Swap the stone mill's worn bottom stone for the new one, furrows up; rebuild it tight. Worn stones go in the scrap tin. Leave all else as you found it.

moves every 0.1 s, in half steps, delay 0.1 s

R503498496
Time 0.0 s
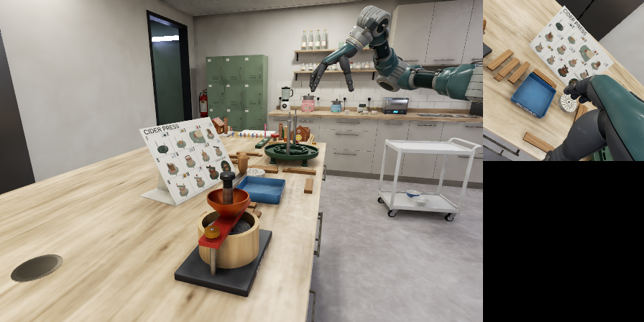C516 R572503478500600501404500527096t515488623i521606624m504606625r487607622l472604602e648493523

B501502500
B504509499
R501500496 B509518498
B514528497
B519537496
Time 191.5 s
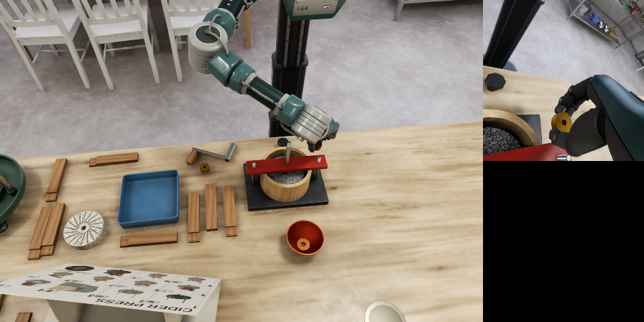C553 R551694412509600498551497586022t516528624i523563625m506566625r490543556l478541551e478628438

R501518527498570499500e431504537
R501518527498568499500e435500538
R501516527498568499500e443494536
R500516524498568499500
R502518526499568502500
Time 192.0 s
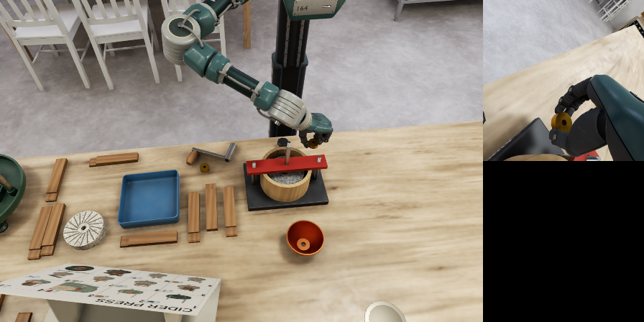C553 R550699418507599492591497541022t516528624i523563625m506566625r490543556l478541551e461627447

R501516523499564502500
R502514521497560501500
R502514521498556499500e483494515
R504512522500554500500e479532524
R502512521500556500500e475568533
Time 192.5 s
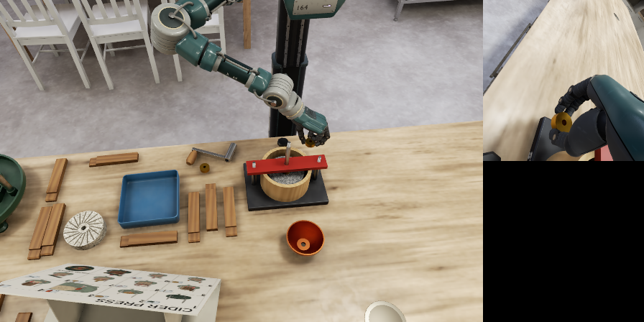C553 R550703423503599489599496490022t516528624i523563625m506566625r490543556l478541551e454623452

R501514520497562501500e481580535
R500518522496566502500
R502514521496570502500
R504518522496570502500
R503518524496570502500
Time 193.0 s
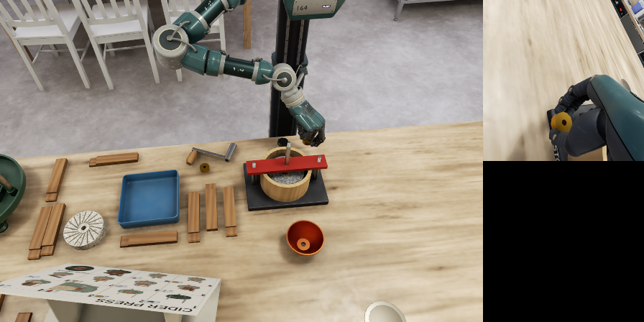C553 R549707428496599489579496439022t516528624i523563625m506566625r490543556l478541551e451641459

R500518524496570502500
R499520526496570502500i499492498m500491497e548564497
R501524527498568503500e557564495
R502530526498568503500e563568497
R502534521501562503500e561566503
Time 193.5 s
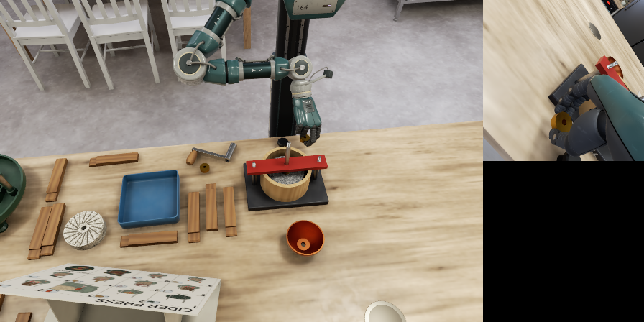C553 R549713435489599491531495405022t516528624i524564625m506566625r490543556l478541551e461659460

R501536516501548503500t501516495m500492497e547550506
R500536507501530503500i499493497
R501532503t501515496i499493498
R502524501t501516495
R503512502499500502500t501519494i498491497m500491496
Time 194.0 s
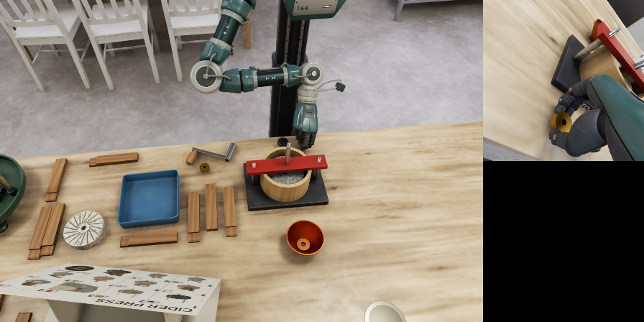C553 R549722437487599495501496400022t516528624i524564625m506566625r490543556l478541551e471671462

hold
hold
Rt501521493i499490497m500490496
Rt501513496i499494498m500494498
Rt500502500i500499500m500499500
